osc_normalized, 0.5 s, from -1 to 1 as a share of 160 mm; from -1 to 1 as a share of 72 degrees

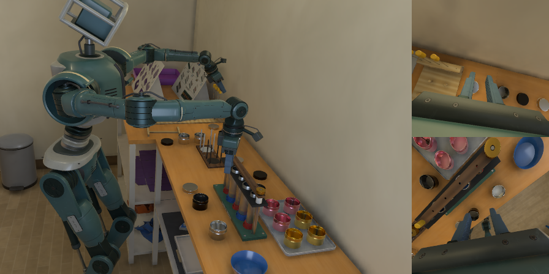R 588 -223 226, 1 0 -100, -11 -99 0, 42. L 513 621 230, 51 24 -83, 41 -91 -1, 24. Base. Camera 572 -1333 830, -6 91 -41, 99 10 9

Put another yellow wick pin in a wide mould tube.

[0.000, 0.000, 0.000, 0.000, 0.000, 0.000, 0.24, -0.095, 0.700, 0.007, 0.002, -0.001, 0.146, 0.56, 0.000, 0.000, 0.000]
